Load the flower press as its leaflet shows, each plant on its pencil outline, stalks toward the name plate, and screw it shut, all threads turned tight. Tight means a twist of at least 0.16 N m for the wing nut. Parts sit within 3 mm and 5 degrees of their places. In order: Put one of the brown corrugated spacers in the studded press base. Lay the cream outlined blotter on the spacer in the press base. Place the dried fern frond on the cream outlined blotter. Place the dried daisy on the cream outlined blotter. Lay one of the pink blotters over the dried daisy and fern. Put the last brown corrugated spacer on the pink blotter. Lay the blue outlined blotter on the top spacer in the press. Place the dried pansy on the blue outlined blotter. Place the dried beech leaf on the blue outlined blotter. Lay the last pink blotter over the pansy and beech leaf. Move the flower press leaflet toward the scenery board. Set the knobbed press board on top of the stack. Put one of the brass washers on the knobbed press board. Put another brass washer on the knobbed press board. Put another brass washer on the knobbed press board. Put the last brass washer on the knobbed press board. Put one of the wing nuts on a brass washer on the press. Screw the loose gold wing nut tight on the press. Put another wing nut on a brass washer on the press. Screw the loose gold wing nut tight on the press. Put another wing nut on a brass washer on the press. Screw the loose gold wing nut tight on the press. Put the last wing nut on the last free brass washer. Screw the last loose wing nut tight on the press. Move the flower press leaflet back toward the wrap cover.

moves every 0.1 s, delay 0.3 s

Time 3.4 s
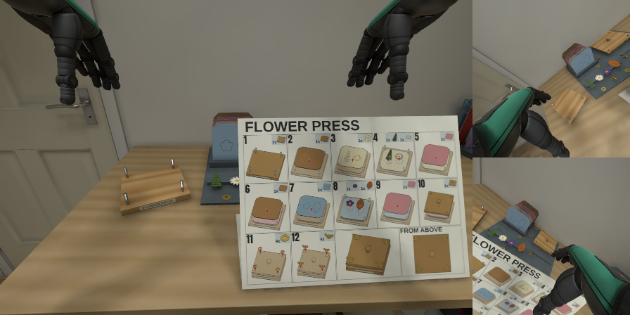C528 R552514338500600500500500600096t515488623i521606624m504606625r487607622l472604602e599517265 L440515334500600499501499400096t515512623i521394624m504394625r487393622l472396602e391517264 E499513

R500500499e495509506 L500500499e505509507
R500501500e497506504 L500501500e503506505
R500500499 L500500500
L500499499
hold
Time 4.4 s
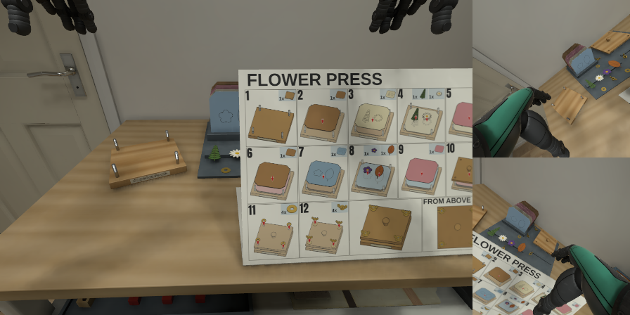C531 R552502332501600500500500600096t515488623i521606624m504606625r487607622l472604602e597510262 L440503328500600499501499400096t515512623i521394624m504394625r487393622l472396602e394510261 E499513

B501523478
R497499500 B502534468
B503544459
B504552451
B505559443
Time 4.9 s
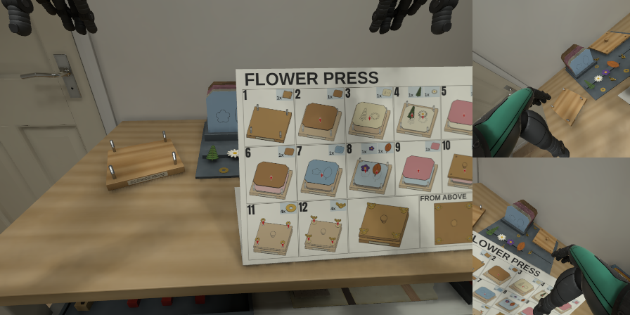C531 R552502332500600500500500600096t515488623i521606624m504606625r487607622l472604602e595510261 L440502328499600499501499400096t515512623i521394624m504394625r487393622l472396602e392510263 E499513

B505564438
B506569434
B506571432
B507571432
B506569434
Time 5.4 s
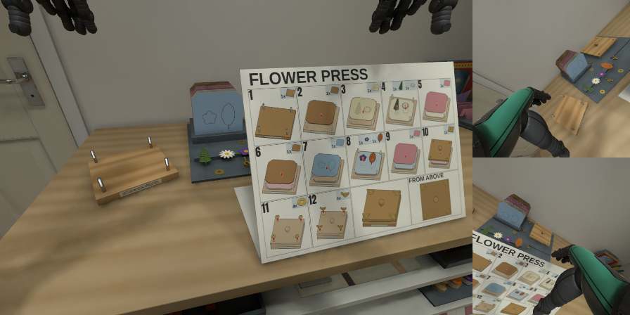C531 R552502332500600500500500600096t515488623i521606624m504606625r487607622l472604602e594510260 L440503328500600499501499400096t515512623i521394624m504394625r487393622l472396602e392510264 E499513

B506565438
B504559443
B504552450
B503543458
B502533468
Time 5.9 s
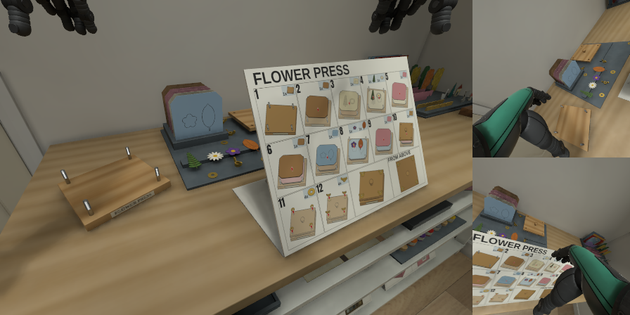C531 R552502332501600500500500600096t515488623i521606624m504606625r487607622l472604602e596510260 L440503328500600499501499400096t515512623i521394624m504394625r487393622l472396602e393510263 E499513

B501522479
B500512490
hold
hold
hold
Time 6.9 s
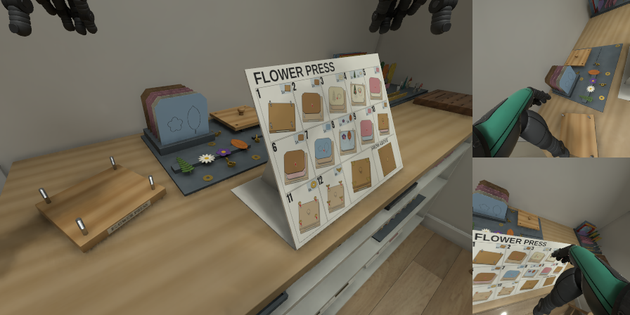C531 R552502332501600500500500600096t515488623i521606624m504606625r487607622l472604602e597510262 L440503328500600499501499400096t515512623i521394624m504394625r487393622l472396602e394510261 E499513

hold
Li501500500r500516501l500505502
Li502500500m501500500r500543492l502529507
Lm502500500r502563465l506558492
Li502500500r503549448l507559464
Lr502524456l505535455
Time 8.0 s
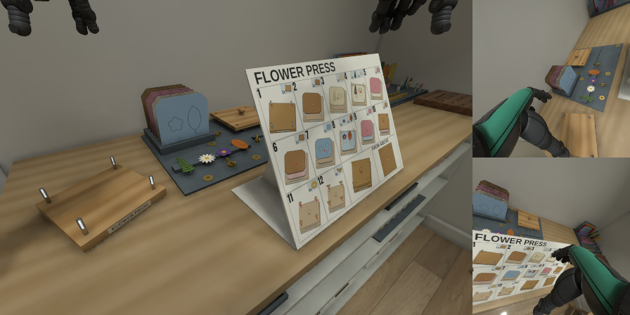C531 R552502332501600500500500600096t515488623i521606624m504606625r487607622l472604602e597510262 L440503328500600499501499400096t515512623i524395624m506394625r490460570l478461562e394510261 E499513

R527496469512500500500 L506519501506489487500t500485501i500512500m500512500r500500499
R532496464513500500500 L503523509509486483500t500487500i500511500m500512500
R533496462514500500500 L496529520510486478500t500488500i500511500m500512500
R533496463514500501500 L491532529511488474500t500487500i500512500m500512500
R532497463514500501500 L487534535511491472500t500486500i500511500m500512500
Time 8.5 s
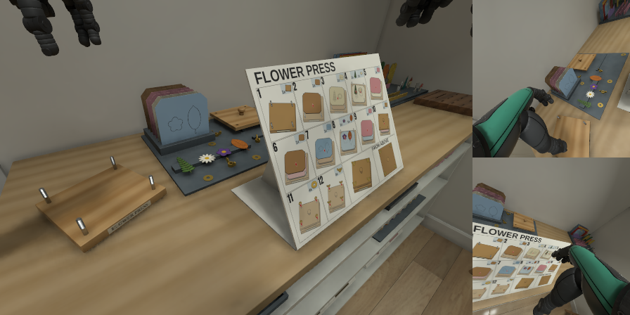C531 R561501322501599514500486599096t515488623i521606624m504606625r487607622l472604602e608516252 L443509329515598508515506401072t515497624i524411626m506408625r490460566l479461560e388517259 E499513

R532498464514500500500 L485534537512492471500t500489500i500512500m500512500e479532478
R528497468512500500500 L484534540512493471500t500490500i500512500m500512500e481529476
R522497475509500500500 L483534542512493471500t500491500i500513500m500512500
R513499486505500500500 L482535545512492471500t500491500i500513500m500512500
L481536547513492471500t500490500i500506500m500512500
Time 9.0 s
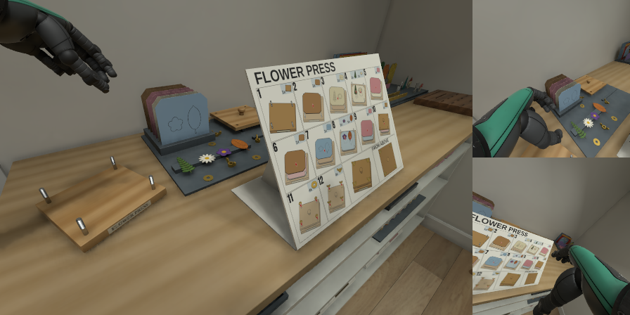C531 R577499305500592538500462592096t515488623i521606624m504606625r487607622l472604602e621528230 L439525347554578531536512407036t515480624i524430626m506427625r490460566l479461560e377533249 E499513

L480537549513492471500t500490500i500505500m500505500
L478536551513492472500t500496500m500504500
L478533551511493474500t500496500
L478530549510493476500t500497499i499503499m500504499r500500499e518524525
L481524542508494482500t500498500i500500499m500501500
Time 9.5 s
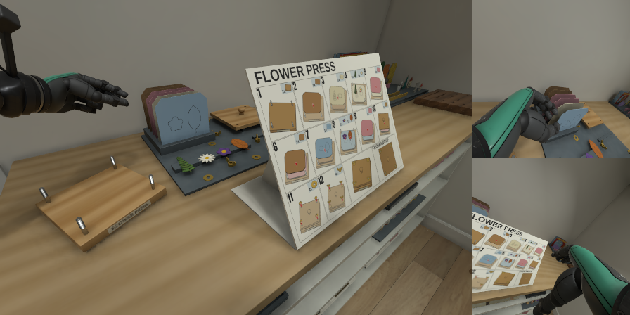C531 R580499302500591542500458591096t515488623i521606624m504606625r487607622l472604602e623530224 L431541371577537552553508415010t515466625i524442626m506440626r490460566l479461560e376545248 E499513

L484518534506496487500
L487512529504497491500
L489512530503497493500
L494518533503497494500
L501519529502498496500
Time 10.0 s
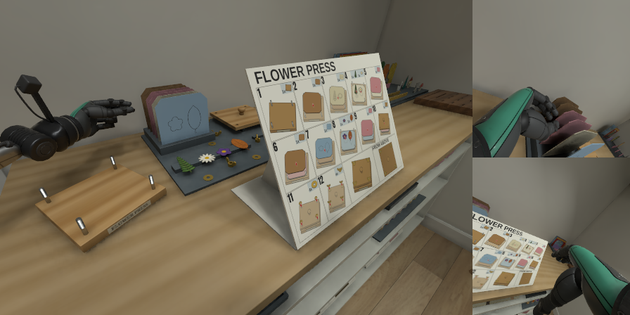C531 R580499302500591542500458591096t515488623i521606624m504606625r487607622l472604602e623530224 L423551390580507560560502420007t515464624i524442625m506442626r490460566l479461559e384549259 E499513

R500500500 L509519520
L508510510500499499500
L504504503
hold
L500500500
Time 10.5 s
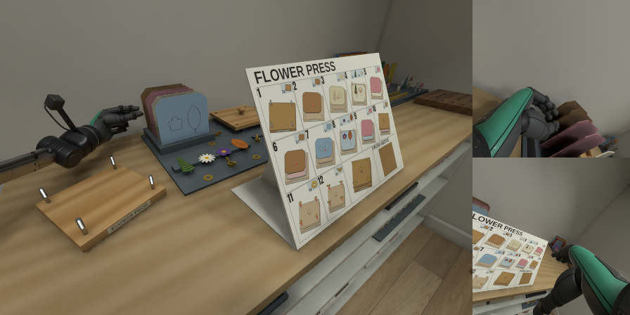C531 R580499302500591542500458591096t515488623i521606624m504606625r487607622l472604602e623530224 L424559401579500562562500421007t515464624i524442625m506442626r490460566l479461559e395547270 E499513

hold
L501501502
L505502507500499501500
L510503511
L512503512
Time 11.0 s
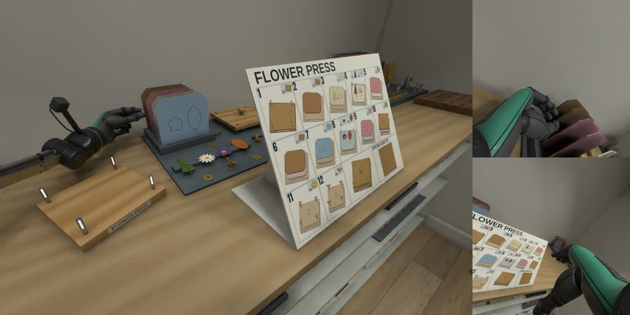C531 R580499302500591542500458591096t515488623i521606624m504606625r487607622l472604602e623530224 L424560402578500562562500422007t515464624i524442625m506442626r490460566l479461559e395548271 E499513

L511501509500499500500
L506499505
hold
hold
Lm501499500
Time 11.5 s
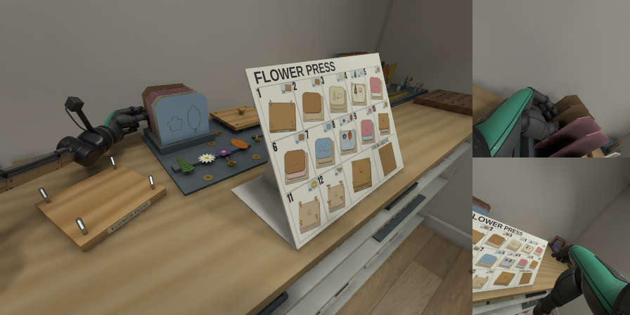C531 R580499302500591542500458591096t515488623i521606624m504606625r487607622l472604602e623530224 L428561406577501564564500423007t515464624i524442625m506443625r490460566l479461559e401549275 E499513

Lt500499500m501500500
Lt500495500i500504501m500504501
Lm500504501
L502500500t500495500i500505500m500505500
Lt500497499i499502499m500501499
Lt501490496i499505498m499504497r500500499l500499499
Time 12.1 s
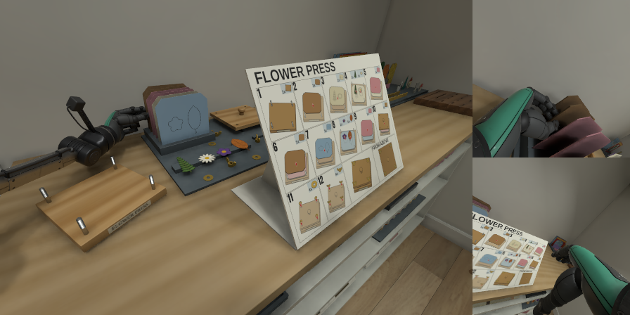C531 R580499302500591542500458591096t515488623i521606624m504606625r487607622l472604602e623530224 L429561406577501564564500423002t515462625i524444626m506446626r490460566l479461559e401549275 E499513

Lt502482493i498507497m499508496r500500497l500500497
Lt502480491i498509496m499510495
Lt502481492r500500497l501500497
L500492500t502481492i498509496r500500497l501499497
L500481500m499510495
L496472497r500500497l500500498
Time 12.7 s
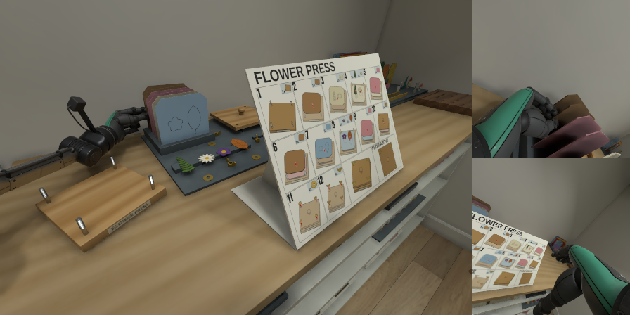C531 R580499302500591542500458591096t515488623i521606624m504606625r487607622l472604602e623530224 L429561406577501563563500423000t515459624i524447625m507447625r490460563l479461557e401549275 E499513

L491473493r500500497l500500498
L478478484
L466484476
L456487469r500499498l500499499
L454487466
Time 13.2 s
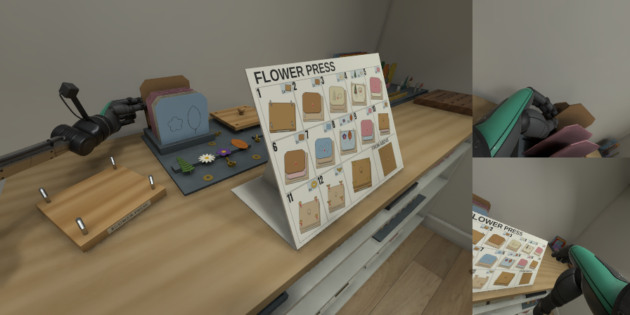C531 R580499302500591542500458591096t515488623i521606624m504606625r487607622l472604602e623530224 L427551405577501564564500423000t515460624i524447625m507447625r490460559l479460553e396544272 E499513

L454488466
L456489467
L463491473i498508497r499499499l500499499
L472494479
L484496488
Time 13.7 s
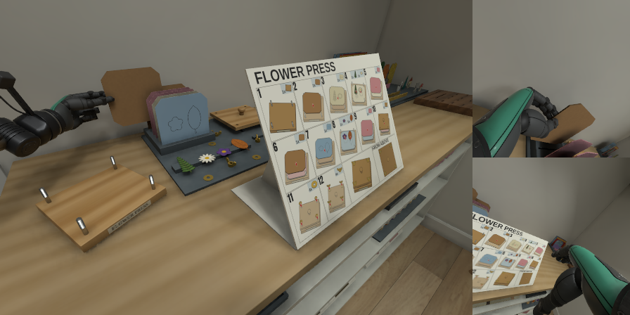C531 R580499302500591542500458591096t515488623i521606624m504606625r487607622l472604602e623530224 L405545390577500564564500423000t515460624i524447625m507447625r490459557l478459552e381536256 E499513

Lr500498499
hold
hold
hold
hold
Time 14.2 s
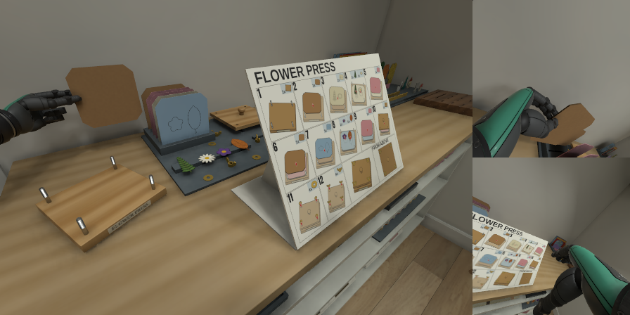C531 R580499302500591542500458591096t515488623i521606624m504606625r487607622l472604602e623530224 L395542383577500564564500423000t515459624i524446625m507447625r490458556l478458551e378533251 E499513

hold
L500499499
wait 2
L500499500
hold
L500499500
B499499502
B492493511
B482484525
L501497497501500501500 B471475538
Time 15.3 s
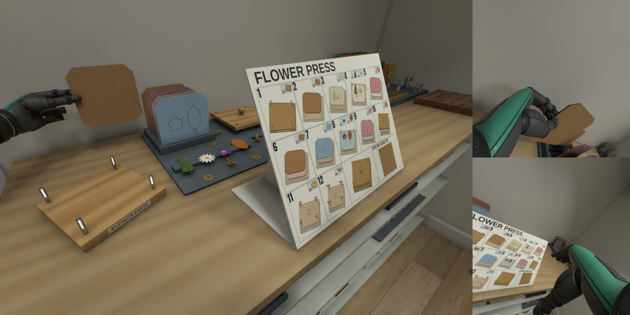C531 R580499302500591542500458591096t515488623i521606624m504606625r487607622l472604602e623530224 L395542383577500564564500423000t515459624i524446625m507447625r490457556l478458551e378533250 E499513

Lt501481492m498511494 B466470545
B466469545
B472474539
B482483526
hold
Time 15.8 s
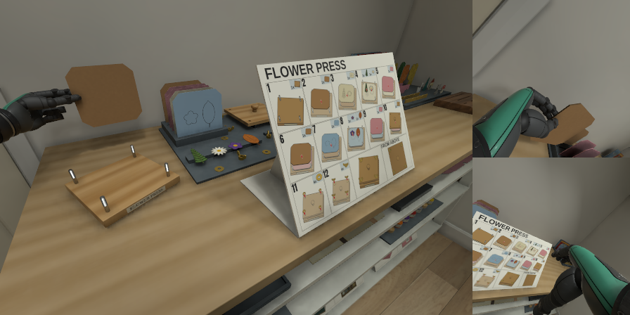C531 R580499302500591542500458591096t515488623i521606624m504606625r487607622l472604602e624530225 L395542383577500563563501423000t515459624i524446625m506447625r490457556l478458551e378533248 E499513

hold
hold
hold
hold
hold
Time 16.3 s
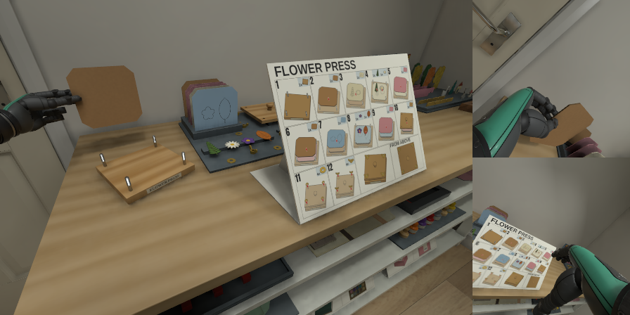C531 R580499302500591542500458591096t515488623i521606624m504606625r487607622l472604602e623530224 L395542383577501564564501423000t515459624i524446625m505447625r490457556l478458551e378533250 E499513

R500500500
hold
hold
hold
L507498489495499497500
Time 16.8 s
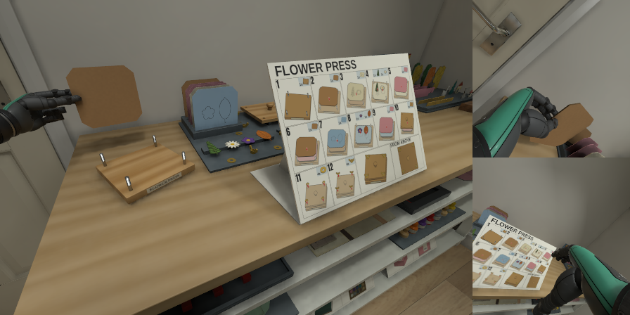C531 R580499302500591542500458591096t515488623i521606624m504606625r487607622l472604602e623530224 L395542383577501564564501423000t515459624i524446625m505447625r490457556l478458551e378533251 E499513

L515497477490497493500
L522495465484496489500
L526496459480495486500e487487462
L530498457477494483500
L533504457474494482500
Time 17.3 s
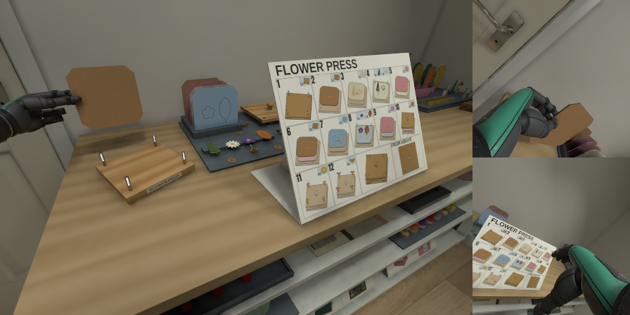C531 R580499301500591542500458591096t515488623i521606624m504606625r487607622l472604602e623530224 L398542377575501566565490425000t515459624i524446625m505447625r490457556l478458551e374531242 E499513

L532503462474494482500e493509481
L529504466474495482500t501482493m501510495e496507490
L525507472473495482500e498503498
L522507478473495481500
L520509484473494481500
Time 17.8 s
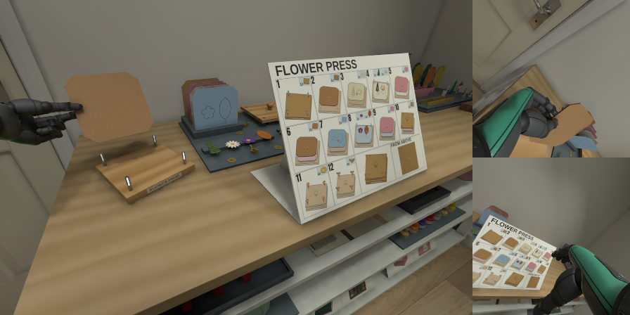C531 R580499301500591542500458591096t515488623i521606624m504606625r487607622l472604602e623530224 L412541358569508572563444446000t515459624i524446625m505448625r490457556l478458551e369532229 E499513

L518511489474494482500
L514512495474494482500
L511514500474494482500
L508514504477495483500
L506514506481495486500
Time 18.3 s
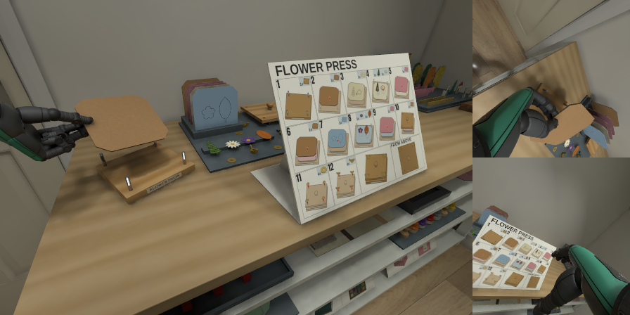C531 R580499301500591542500458591096t515488623i521606624m504606625r487607622l472604602e623530224 L422547348565520573543411485000t515460624i524447625m508447625r490457556l478458551e371529234 E499513

L503516505486497490500e507493514
L502517503492498495500
L500512501497499498500
hold
L500500500
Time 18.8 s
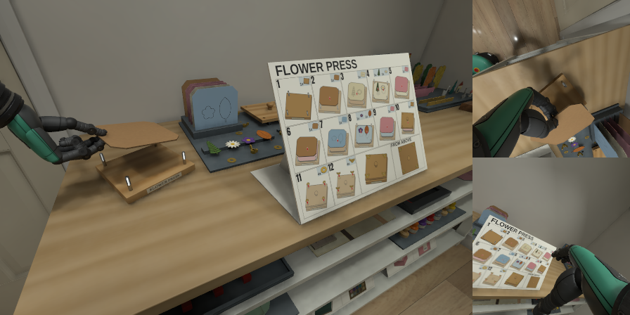C531 R580499302500591542500458591096t515488623i521606624m504606625r487607622l472604602e623530224 L425555350565528570521404520000t515460624i524447625m508447625r490457556l478458551e374525241 E499513

hold
hold
L500509501501501502500
L501518502502501504500
L501524502
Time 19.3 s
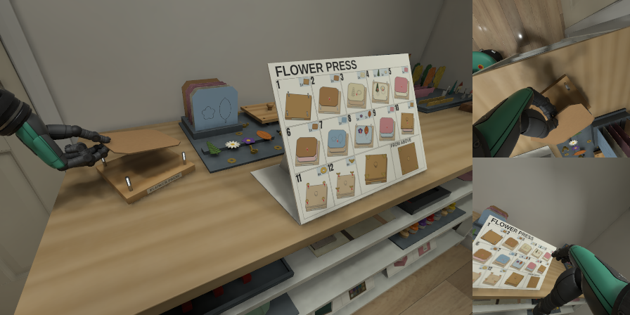C531 R580499302500591542500458591096t515488623i521606624m504606625r487607622l472604602e623530224 L425557350565529570520404521000t515460624i524447625m508447625r490457556l478458551e374526242 E499513

L500522501
L499521500
L500519500
L500512500
hold
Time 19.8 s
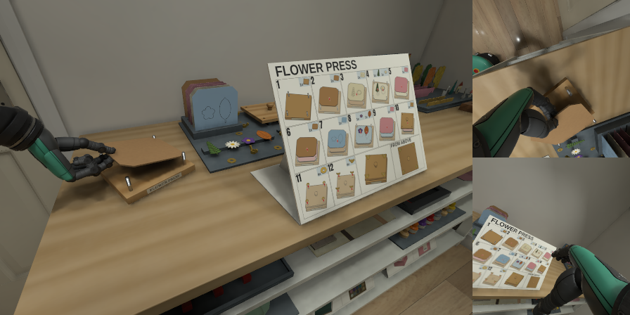C531 R580499302500591542500458591096t515488623i521606624m504606625r487607622l472604602e623530224 L426566351564530570523405519000t515460624i524447625m508447625r490457556l478458551e374528242 E499513

hold
L500500499
Lt501481492i499507497m498511494
Lt500490497i499504499m499506497
Lt499500500i499500500m499500500
L500499500t500501500i499499500m500499500
Lt500501500i500498500m500498500
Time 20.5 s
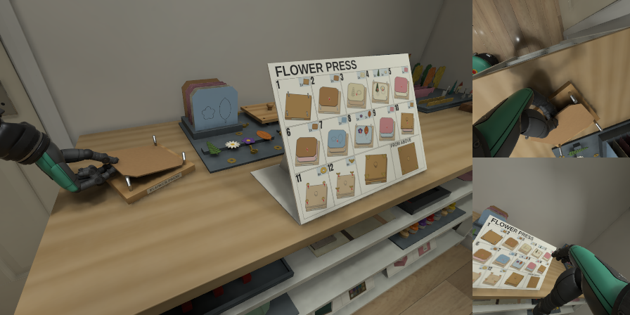C531 R580499302500591542500458591096t515488623i521606624m504606625r487607622l472604602e623530224 L426570351564530570523405519000t516460624i524447625m508448625r490457556l478458551e374529242 E499513

Lt500501500i500498500m500498500
Lt500502500i500497500m500497500
hold
hold
hold
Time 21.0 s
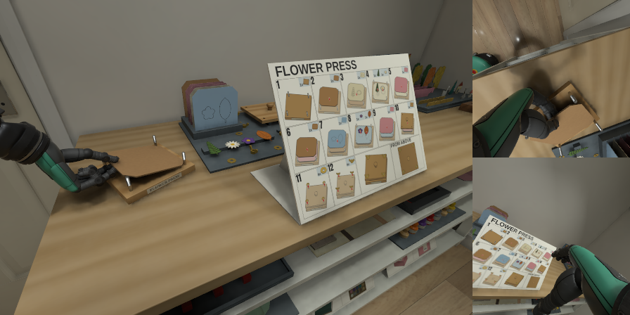C531 R580499302500591542500458591096t515488623i521606624m504606625r487607622l472604602e623530224 L426570351564530570523405519004t515463625i523444625m508444625r490457556l478458551e374529242 E499513

hold
L499500498
L496501496
L494501493
L493501492
L493500492
L493498492m499499500r500501502l500501501
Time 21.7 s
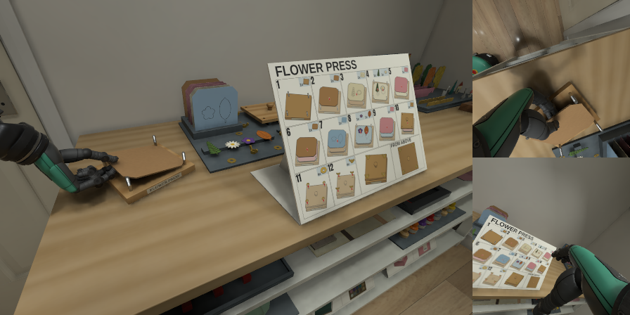C531 R580499302500591542500458591096t515488623i521606624m504606625r487607622l472604602e623530224 L425571350564530570523405519007t515464625i523442625m508443625r490457556l478458551e373530241 E499513

L492492491
L491484489r500502506l501502505
L491477490t500501500r500501504l501501504
L494474494m499500500r500501507l501502504
L497480497r500501505l501502503
